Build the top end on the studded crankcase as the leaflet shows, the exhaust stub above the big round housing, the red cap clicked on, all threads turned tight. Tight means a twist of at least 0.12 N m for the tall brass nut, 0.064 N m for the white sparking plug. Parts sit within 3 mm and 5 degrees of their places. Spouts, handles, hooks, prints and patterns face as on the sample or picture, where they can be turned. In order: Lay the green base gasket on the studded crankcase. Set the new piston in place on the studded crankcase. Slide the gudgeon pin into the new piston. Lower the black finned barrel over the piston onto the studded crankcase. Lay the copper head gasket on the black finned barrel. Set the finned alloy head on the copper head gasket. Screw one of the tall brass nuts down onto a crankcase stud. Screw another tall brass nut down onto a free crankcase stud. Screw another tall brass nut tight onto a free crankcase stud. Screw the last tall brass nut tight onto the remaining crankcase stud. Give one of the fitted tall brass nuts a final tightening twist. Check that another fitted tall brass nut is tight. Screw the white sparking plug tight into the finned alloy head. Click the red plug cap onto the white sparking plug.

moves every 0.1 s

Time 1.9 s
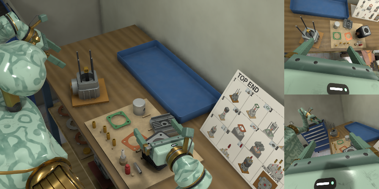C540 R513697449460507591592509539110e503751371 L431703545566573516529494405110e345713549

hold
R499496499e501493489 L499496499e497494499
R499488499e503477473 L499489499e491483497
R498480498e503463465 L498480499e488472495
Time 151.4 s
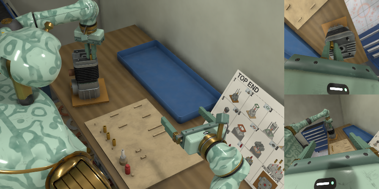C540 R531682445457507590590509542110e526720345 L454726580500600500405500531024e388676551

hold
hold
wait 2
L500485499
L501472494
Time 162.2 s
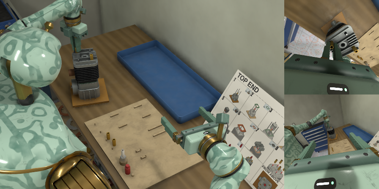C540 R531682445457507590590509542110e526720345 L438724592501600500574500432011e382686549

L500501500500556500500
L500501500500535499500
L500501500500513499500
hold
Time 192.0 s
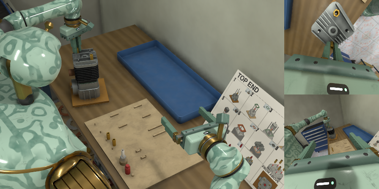C540 R531682445457507590590509542110e526720344 L438726592500600500425500433011e380676549

L500500500500556500500e499502499
L500500500500559500500
L500500499500559499500
L500500499500559499500
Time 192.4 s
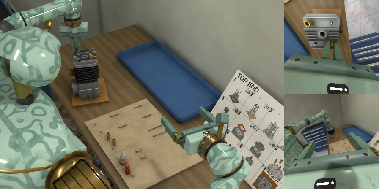C540 R531682445457507590590509542110e526720344 L438726592500600500400500503011e380677549

L500500499500559499500
L500500499500560499500
L500500499500559499500
L500500499500559499500
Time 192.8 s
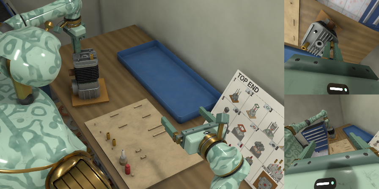C540 R531682445457507590590509542110e526720344 L438726592500600500438500579011e380679549

L500500499500559499500
L500500499500560499500
L500500499500559499500
L500500498499558500500e501503500
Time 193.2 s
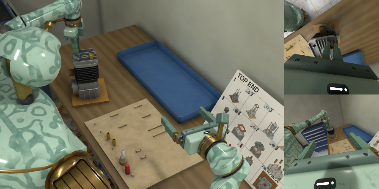C540 R531682445457507590590509542110e526720344 L438726592501600500530500595011e380682549

L500500498499547500500
L500500498499531500500
L500500498499522500500
L500500498499520500500
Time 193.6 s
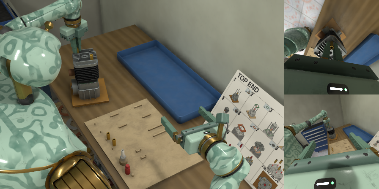C540 R531682445457507590590509542110e526720344 L438726592501600500569499572011e380682549

L500500498499520500500
L500500498499520500500
L500500498499532500500
L500500498499548500500
